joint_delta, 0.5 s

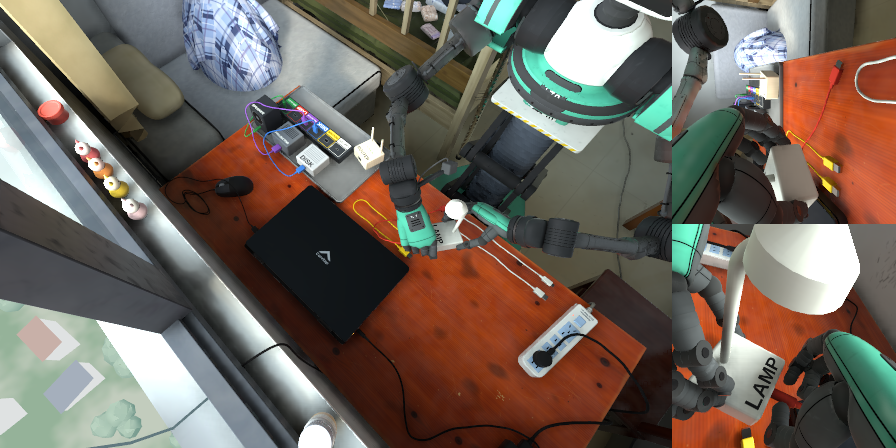R joints 64 18 -44 79 71 -77 -12, 563 9 102, -21 14 -97, 54 84 0, 9, tips 18 30 106, 18 65 108, 7 43 74, -10 41 64, -22 39 59. L joints 44 39 -34 110 -94 70 86, 500 49 116, 57 -36 -74, 55 84 1, 55, tips 13 -13 124, 22 -83 125, 5 -84 125, -12 -81 122, -27 -78 109. Torso joints 208. Base. Camera 910 81 878, -27 -31 -91, -71 71 -3

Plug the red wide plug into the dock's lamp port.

R507520522480533475460507t499495500i499505500m500500500r500500501l501500501 L492516514501517503486485t507443475i498534491m499521494r500510499l500500500 B500500500
